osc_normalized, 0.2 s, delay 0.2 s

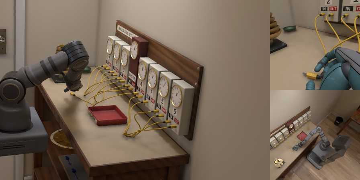R 385 380 37, -28 69 -67, 92 38 0, 12, tips 14 22 90, 14 57 91, 6 37 62. Base. Camera -154 -1543 760, 40 86 -33, 92 -39 9

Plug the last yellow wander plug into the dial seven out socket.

[0.024, 0.029, -0.083, 0.000, 0.003, -0.016, 0.68, 0.000, 0.000, 0.000, 0.000, 0.000, 0.000, 0.000, 0.000, 0.000, 0.000, 0.000, 0.000]
